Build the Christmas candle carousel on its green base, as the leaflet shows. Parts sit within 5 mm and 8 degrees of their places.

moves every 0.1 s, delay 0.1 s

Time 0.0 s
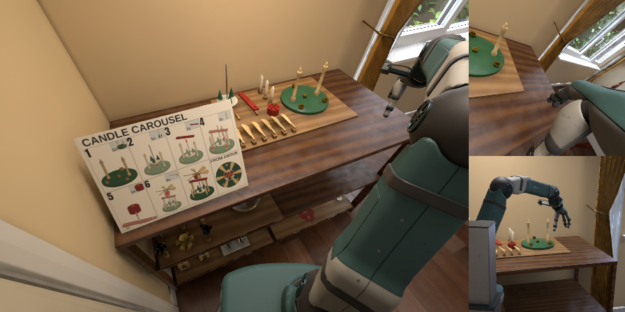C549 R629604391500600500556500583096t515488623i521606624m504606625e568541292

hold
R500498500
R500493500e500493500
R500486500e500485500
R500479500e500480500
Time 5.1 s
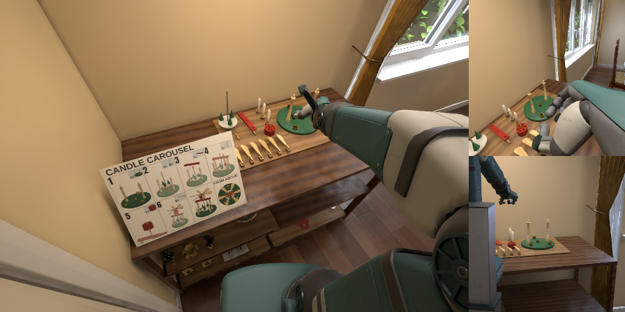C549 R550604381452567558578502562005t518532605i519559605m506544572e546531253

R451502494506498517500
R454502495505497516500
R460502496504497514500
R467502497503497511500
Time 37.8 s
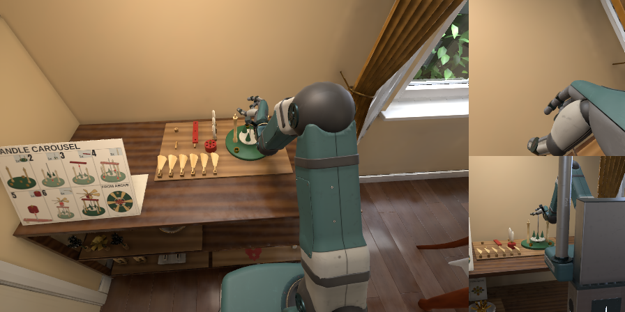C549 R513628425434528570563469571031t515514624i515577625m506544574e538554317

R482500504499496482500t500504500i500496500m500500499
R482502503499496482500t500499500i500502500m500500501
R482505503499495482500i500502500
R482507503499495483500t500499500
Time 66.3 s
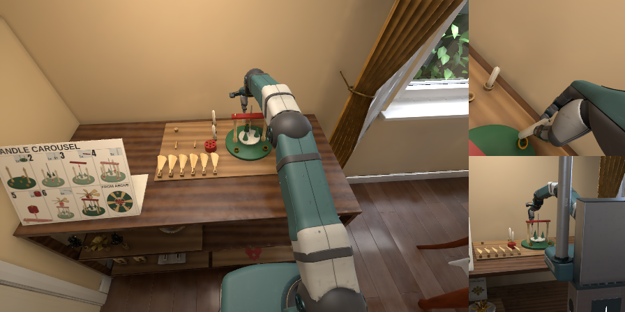C549 R515653451500600499486501599003t515534624i516559626m507545565e535584337

R506503501
hold
hold
R501504500
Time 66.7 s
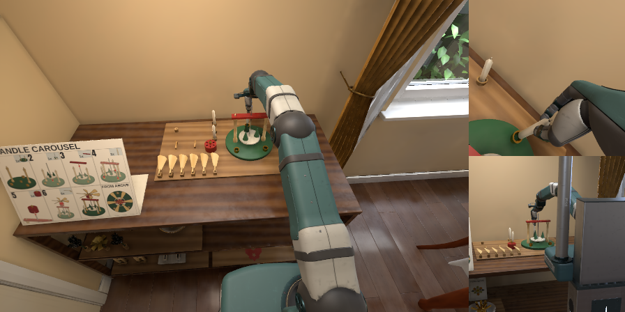C549 R519655452500600499488501599003t515534624i516559626m507545565e537585338

R501507500
R500508500
R500508500
R500509500
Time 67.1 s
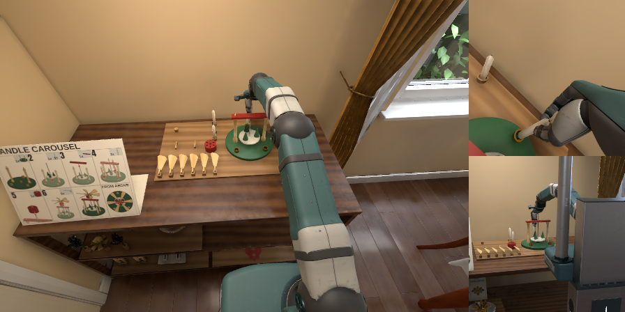C549 R519658452500600499488501599003t515534624i516559626m507545565e537586338

R500509500
R500508500
R500507500
hold
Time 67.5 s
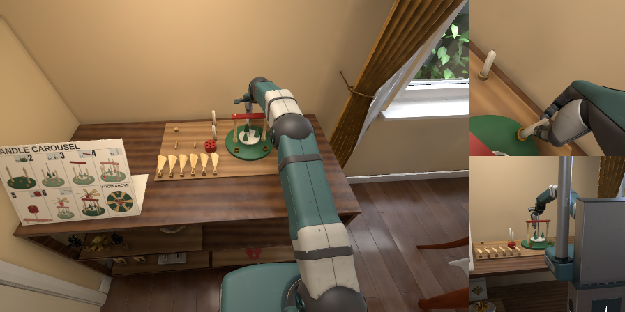C549 R519661452500600499488501599003t515534624i516559626m507545565e537587339

R500502500
hold
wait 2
Rt500503499i501496499
Rt500500499i500499500
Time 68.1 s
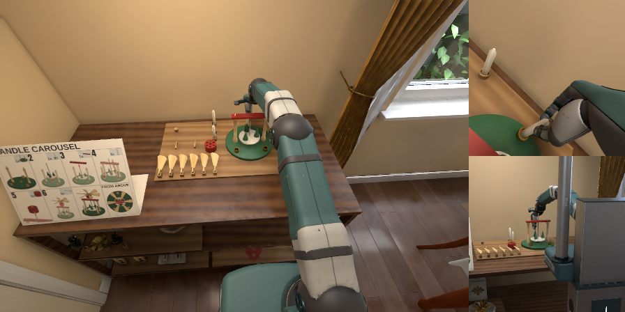C549 R519662452500600499488501599003t515534624i516559626m507545565e537588339

Rt500498500i500502500
Rt500496500i499504500
Rt500492500i499510499m500500502
Rm500499505
